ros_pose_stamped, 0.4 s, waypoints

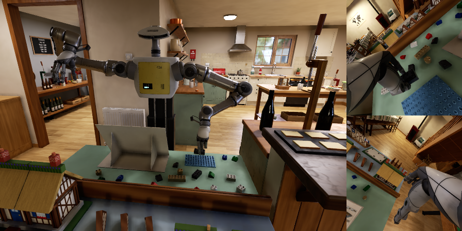R 452 -384 531, 0 0 -100, 100 0 0, 104, tips 9 -10 133, 25 112 135, 7 113 135, -11 113 131. L 371 327 116, 0 0 -100, -100 10 0, 13, tips 15 -29 134, 16 -70 135, 7 -48 67, -11 -47 60. Base. Camera 1329 291 637, -94 -12 -30, -13 99 0
right_pose: {position: {x: 0.4521, y: -0.3836, z: 0.5306}, orientation: {x: -0.707, y: -0.707, z: 0.001, w: 0.001}}
right_gripper: {position: 0.1037}
right_thumb: {thumb_x: 0.0088, thumb_y: -0.0100, thumb_z: 0.1331}
right_index: {index_x: 0.0249, index_y: 0.1123, index_z: 0.1349}
right_middle: {middle_x: 0.0065, middle_y: 0.1127, middle_z: 0.1353}
right_ring: {ring_x: -0.0114, ring_y: 0.1131, ring_z: 0.1313}
left_pose: {position: {x: 0.3709, y: 0.3274, z: 0.1163}, orientation: {x: -0.671, y: 0.741, z: -0.001, w: 0.002}}
left_gripper: {position: 0.0135}
left_thumb: {thumb_x: 0.0151, thumb_y: -0.0295, thumb_z: 0.1339}
left_index: {index_x: 0.0164, index_y: -0.0701, index_z: 0.1353}
left_middle: {middle_x: 0.0067, middle_y: -0.0482, middle_z: 0.0674}
left_ring: {ring_x: -0.0111, ring_y: -0.0469, ring_z: 0.0601}
base: {forward: 0.0000, left: 0.0000, turn_left: 0.000}

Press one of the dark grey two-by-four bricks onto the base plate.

right_pose: {position: {x: 0.4525, y: -0.3834, z: 0.5297}, orientation: {x: -0.707, y: -0.707, z: 0.000, w: 0.001}}
right_thumb: {thumb_x: 0.0088, thumb_y: -0.0099, thumb_z: 0.1331}
right_index: {index_x: 0.0249, index_y: 0.1122, index_z: 0.1349}
right_ring: {ring_x: -0.0114, ring_y: 0.1130, ring_z: 0.1314}
left_pose: {position: {x: 0.3319, y: 0.3020, z: 0.0483}, orientation: {x: -0.714, y: 0.700, z: -0.001, w: 0.001}}
left_gripper: {position: 0.0000}
left_thumb: {thumb_x: 0.0199, thumb_y: -0.0723, thumb_z: 0.1140}
left_index: {index_x: 0.0243, index_y: -0.0279, index_z: 0.1133}
left_middle: {middle_x: 0.0066, middle_y: -0.0483, middle_z: 0.0673}
left_ring: {ring_x: -0.0111, ring_y: -0.0470, ring_z: 0.0602}
base: {forward: 0.0008, left: -0.0009, turn_left: -0.001}
